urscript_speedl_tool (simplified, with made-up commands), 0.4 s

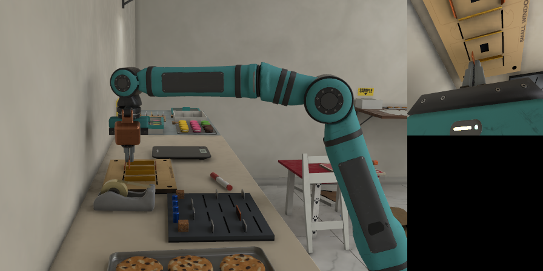R -211 321 1182, 0 100 0, 99 0 13, 2. Base. Camera 404, 1 20 98, 100 -3 0

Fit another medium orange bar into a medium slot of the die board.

speedl(in_tool([0.011, -0.014, 0.032, 0.01, 0.00, -0.01]), a=5)
rq_move(255)
set_base([0.000, 0.000, 0.000])
